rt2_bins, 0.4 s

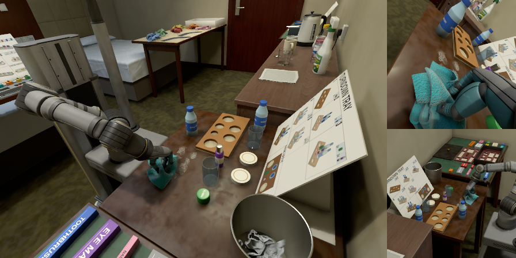R 360 -69 18, 0 -2 -100, 49 87 -1, 5, tips 15 19 105, 18 38 104, 4 37 104. Base. Camera 687 -379 481, -44 69 -58, 86 50 -7

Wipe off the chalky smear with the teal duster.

0 126 191 128 128 128 128 255 128 128 128 128 128 128 128 128 128 128 128 128
